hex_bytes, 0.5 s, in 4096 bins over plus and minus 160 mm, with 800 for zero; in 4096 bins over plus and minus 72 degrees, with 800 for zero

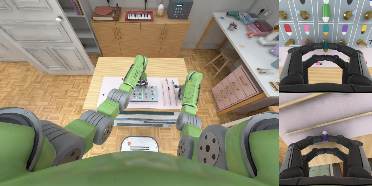R 360 766 395, 3 100 -1, 23 0 97, 8, tips 18 -12 131, 18 12 131, -18 6 130, -18 -6 130. L 9 727 488, 0 100 -5, -100 0 4, 8, tips 19 12 129, 18 -12 130, -18 -6 130, -18 6 130. Base. Camera 782, 0 87 49, 100 0 0

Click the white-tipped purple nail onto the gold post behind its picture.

94D7E66017FC8005F2FFF8008008008008008008008008008008008007F87F47718047E8801FFF80080C8048007F37F98007E7805800800800800800800
